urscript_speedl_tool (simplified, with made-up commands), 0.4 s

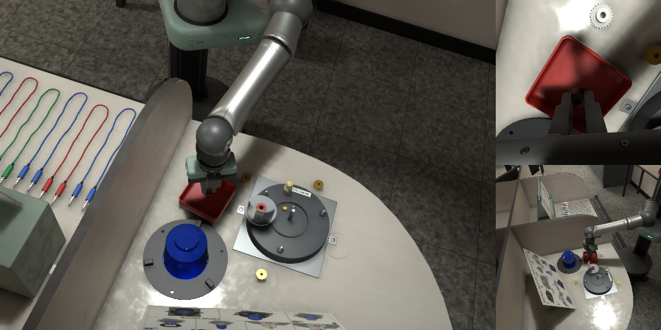R 38 1110 605, 0 100 0, 98 0 22, 13. Base. Camera 1169, 10 85 52, 99 -12 0

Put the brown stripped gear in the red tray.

speedl(in_tool([-0.001, -0.001, 0.020, 0.00, 0.00, 0.00]), a=5)
rq_move(255)
set_base([0.000, 0.000, 0.000])
